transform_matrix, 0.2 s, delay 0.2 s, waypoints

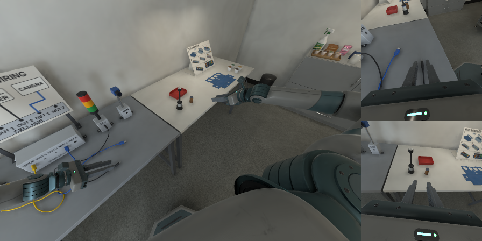R 582 -513 217, 80 17 -57, 21 -98 0, 34. L 532 186 42, 25 -76 -61, -95 -31 0, 28. Base. Head -26 47. Camera 125 -36 680, 61 -30 -73, -44 -90 0
right matrix: 0.561 0.209 0.801 0.582 0.120 -0.978 0.171 -0.513 0.819 0.000 -0.574 0.217; gripper: 0.034
left matrix: 0.188 -0.950 0.248 0.532 -0.577 -0.311 -0.755 0.186 0.795 -0.001 -0.607 0.042; gripper: 0.028
base: 0.000 0.000 0.000
head: -0.460 0.820

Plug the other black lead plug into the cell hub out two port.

right matrix: 0.561 0.209 0.801 0.582 0.120 -0.978 0.172 -0.513 0.819 0.000 -0.573 0.217
left matrix: 0.183 -0.952 0.245 0.537 -0.577 -0.306 -0.757 0.171 0.796 -0.003 -0.606 0.025
